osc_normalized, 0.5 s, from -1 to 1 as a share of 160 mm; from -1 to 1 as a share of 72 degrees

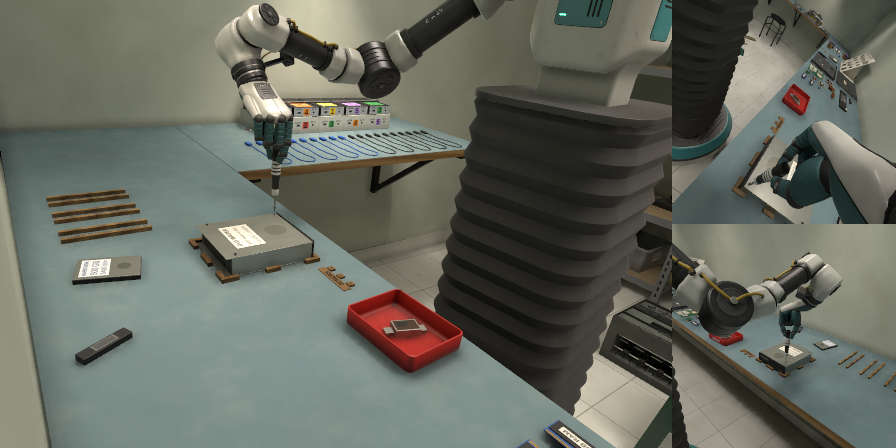R 417 -373 967, -5 1 -100, 5 100 1, 5, tips 15 32 124, 16 60 125, 6 44 66, -10 40 59, -20 38 54. Base. Camera 968 363 1226, -65 -65 -40, -73 67 9

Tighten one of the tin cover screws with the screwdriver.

[0.012, 0.010, -0.031, 0.000, 0.000, 0.000, 1.00, 0.000, 0.000, 0.000, 0.000, 0.000, 0.000, 0.000, 0.000, 0.000, 0.000, 0.000, 0.000, 0.000, 0.000, 0.000, 0.000, 0.000, 0.000]
